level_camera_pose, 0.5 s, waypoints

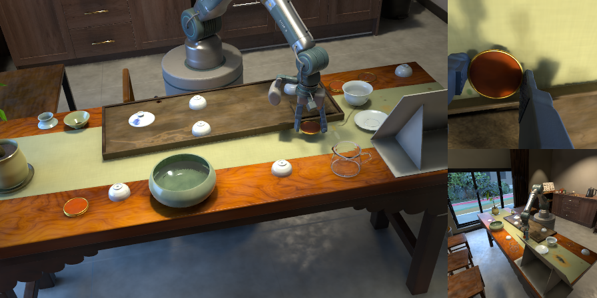R 193 964 1346, -12 99 3, -98 -12 17, 71. Base. Camera 977, -4 61 79, 100 6 0
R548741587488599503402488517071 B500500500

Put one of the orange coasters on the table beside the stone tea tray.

R548745587488599502402488516065
